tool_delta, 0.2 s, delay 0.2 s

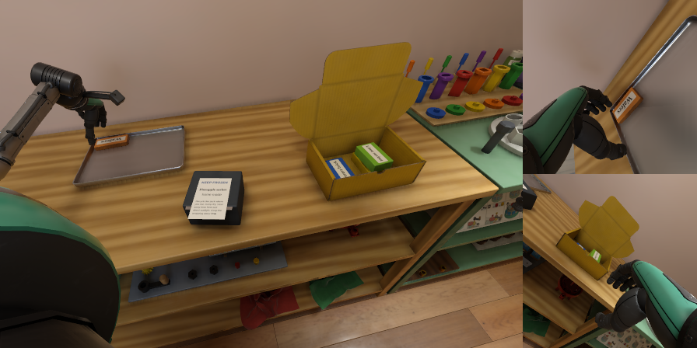R 390 308 183, -2 94 35, -28 -34 89, 55, tips 15 12 124, 21 82 125, 4 82 126, -13 82 122, -27 85 109. L -493 383 572, -33 94 -6, 17 0 -99, 71, tips 15 -4 125, 21 -90 126, 4 -90 126, -13 -90 122, -28 -92 108. Base. Head 27 41. Camera 1339, -3 71 70, 100 4 0

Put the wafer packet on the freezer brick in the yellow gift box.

R500500500500500500499t500500500i500501500m500500500r500500500l499500499 L491459522496499486500t500500500i500500500m500500500r500500500l500500500 B500500500 E500500
